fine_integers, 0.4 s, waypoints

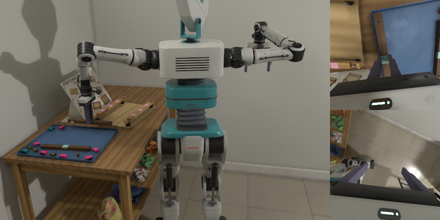R 310 -429 1077, 0 0 -100, 0 -100 0, 128. L 144 601 830, 0 0 -100, -98 22 0, 25. Base. Camera -1666 120 1623, 93 1 -38, 0 -100 -3
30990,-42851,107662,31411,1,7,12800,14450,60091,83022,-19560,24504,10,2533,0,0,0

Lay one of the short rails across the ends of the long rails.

31001,-42867,107644,31417,0,0,12800,24275,50035,87127,-18862,25094,76,150,-11,-1,1
